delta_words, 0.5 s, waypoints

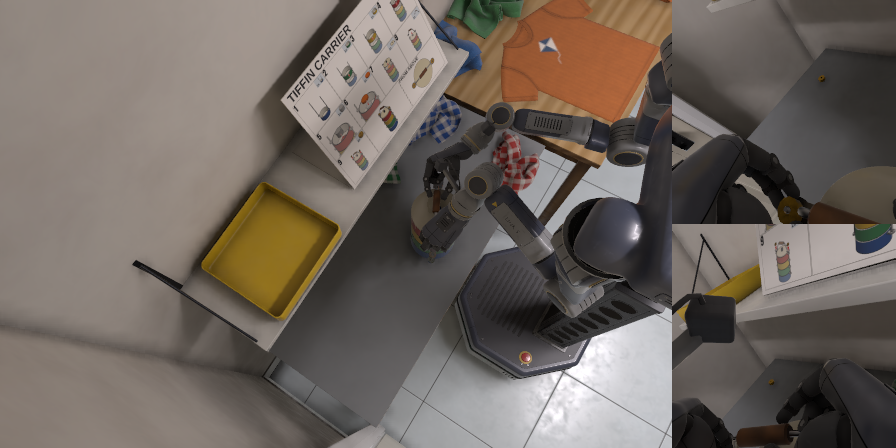R 101 1182 502, -22 44 -87, -97 0 24, 9, tips 15 29 125, 15 64 125, 6 43 74, -10 40 66, -21 39 60. L 91 1228 400, 0 100 0, 78 0 62, 16, tips 15 -29 124, 24 -60 125, 6 -60 124, -10 -40 62, -21 -39 56. Base. Camera 1484, -12 93 34, 99 13 0

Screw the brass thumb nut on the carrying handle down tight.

R right 0 open 1t500501500i500500500m500500500r500500500l500500499 L right 1 up 1 near 1 cw 26 close 15t502486496i498509498m500506498r500499496l500499496
